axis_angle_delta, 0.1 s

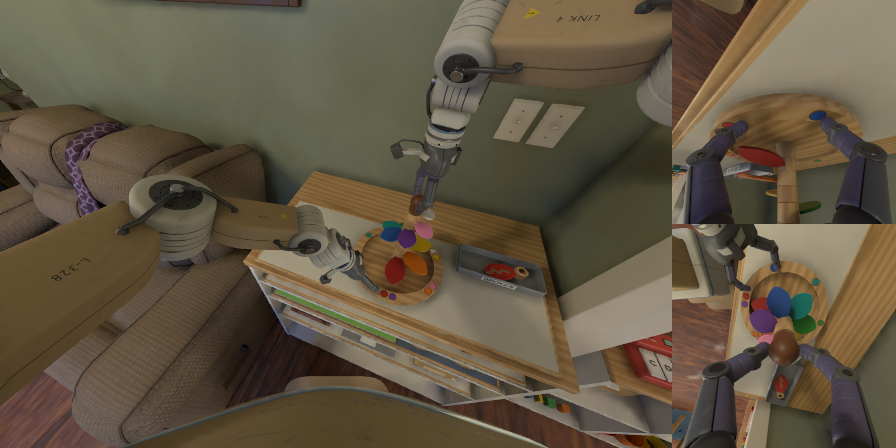R 472 -191 283, 0 0 -100, 99 -12 0, 29, tips 0 -23 146, 0 23 147. L 417 -87 49, 23 -45 -86, 88 47 0, 85, tips 0 51 146, 0 -50 146. Base. Head 0 49. Camera 94 -1 635, 66 0 -75, 0 -100 0

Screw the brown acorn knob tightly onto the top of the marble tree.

right position: 0.0 0.0 0.0; rotation: 0.00 -0.03 -1.00 13.5; gripper: 1.7; thumb: 0.0 -0.1 0.0; index: 0.0 0.1 0.0
left position: -0.1 0.0 -0.3; rotation: 0.81 0.27 -0.51 0.2; gripper: 8.9; thumb: 0.0 0.0 0.0; index: 0.0 -0.3 0.0
base: 0.0 0.0 0.0
head: 0.1 0.0
